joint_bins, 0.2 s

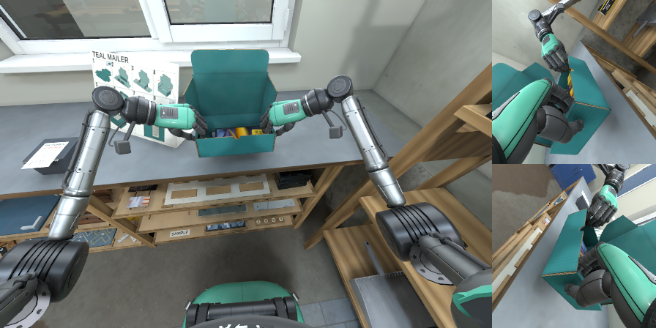R joints 46 26 -18 93 75 -85 -70, 569 -116 906, 34 18 -92, -6 98 17, 4, tips 15 35 124, 20 53 126, 3 55 126, -12 57 120, -27 55 109. L joints 40 26 -13 99 75 -82 -67, 554 115 917, 37 -25 -90, 1 96 -27, 5, tips 15 -34 124, 21 -55 123, 5 -54 126, -12 -55 121, -27 -55 109. Torso joints 211. Base. Head -4 40. Camera 155 -5 1255, 64 -5 -77, -6 -100 1

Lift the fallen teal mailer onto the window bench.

128 128 128 128 128 128 128 0 128 128 128 128 128 128 128 128 128 128 128 128 128 128 128 128 128 128 128 128 128 128 1 128 128 128 128 128 128 128 128 128 128 128 128 128 128 128 128 128 128 128 128 128
